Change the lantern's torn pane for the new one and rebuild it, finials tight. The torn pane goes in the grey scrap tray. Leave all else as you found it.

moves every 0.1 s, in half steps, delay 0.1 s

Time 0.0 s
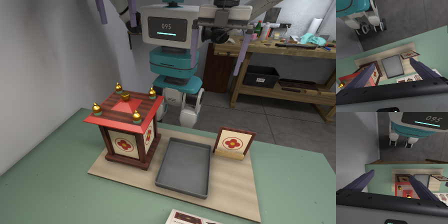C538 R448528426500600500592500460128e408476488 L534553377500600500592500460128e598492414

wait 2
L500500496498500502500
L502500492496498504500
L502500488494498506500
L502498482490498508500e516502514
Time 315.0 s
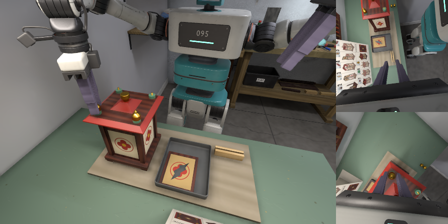C538 R442573349500600500457500590033e431508423 L570538351470595508525500597028e648510379

R500500500500380500500
R500500500500382500500
R500500500500382500500e497506499
R500500500500382500500
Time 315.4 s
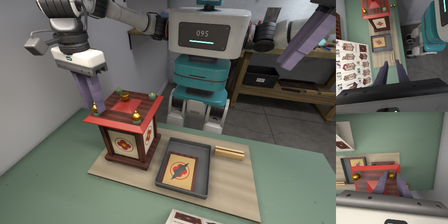C538 R442573349500600500406500534033e430511423 L570538351470595508525500597028e648510379

R500498500500382500500
R500500500501382502500
R500500500500382500500
R500502500500380500500
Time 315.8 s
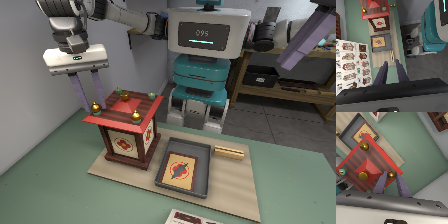C538 R442573349500600500421500439033e429513423 L570538351470595508525500597028e648510379

R500500500500380500500e499504498
R500500500501382502500
R500500500501382502500
R500500500502382499500
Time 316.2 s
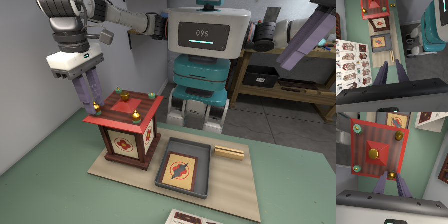C538 R442572349500600500499500400033e428515422 L570538351470595508525500597028e648510379

R500500500502382499500
R500500500500382500500
R500500500500382500500
R500500500500388500486e501500497
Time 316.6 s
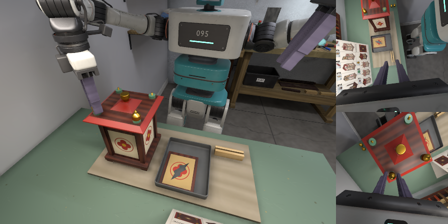C538 R442572349500600500577499436033e428518422 L570538351470595508525500597028e648510379

R500500500501420502500
R500500500501460502500
R500500500500514500500
R500500500500560500500
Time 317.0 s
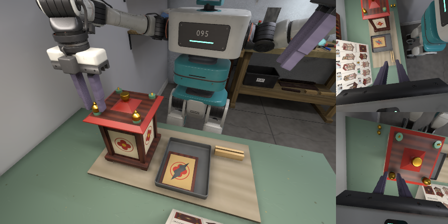C538 R442572349500600500598500478025e428517422 L570538351470595508525500597028e648510379

R500500500500594500500
R500500500500612500500
R500500500498618501500
R500500500498618501500
